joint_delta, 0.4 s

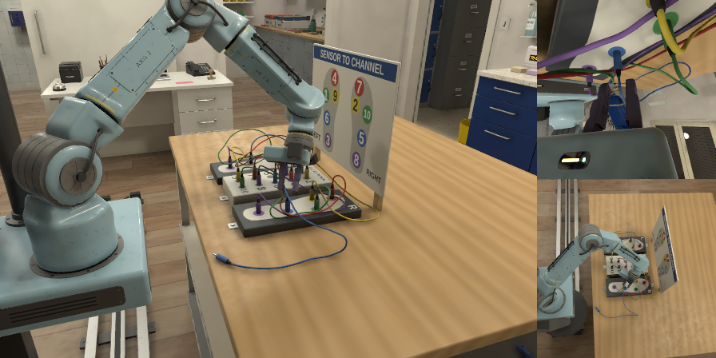R joints -37 49 -37 99 -17 72 109, 521 37 86, -31 -44 -85, 82 -58 0, 23. Torso joints 515. Base. Camera 204 -741 480, 29 87 -41, 95 -32 0

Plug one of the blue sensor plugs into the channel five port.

R484439473474437602454500 B500500500
